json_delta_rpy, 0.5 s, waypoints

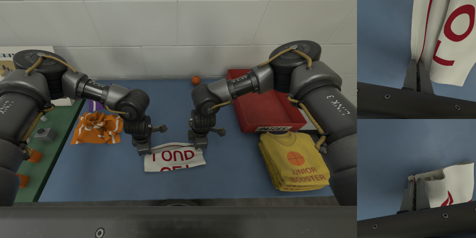R 418 -85 814, 0 0 -100, -100 -9 0, 3. L 393 136 814, 0 0 -100, -99 -15 0, 3. Base. Head 0 54. Camera 122 0 1430, 58 0 -81, 0 -100 0

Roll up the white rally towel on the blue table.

{"right": {"position": {"x": 10.2, "y": 3.6, "z": 54.7}, "rotation": {"roll": 0.1, "pitch": -1.1, "yaw": 0.0}, "grip": 0.01}, "left": {"position": {"x": 14.2, "y": 4.5, "z": 55.1}, "rotation": {"roll": -0.1, "pitch": -0.9, "yaw": -1.3}, "grip": 0.04}, "base": {"forward": -0.2, "left": 0.0, "turn_left": 0.0}, "head": {"pan": -0.1, "tilt": 0.0}}
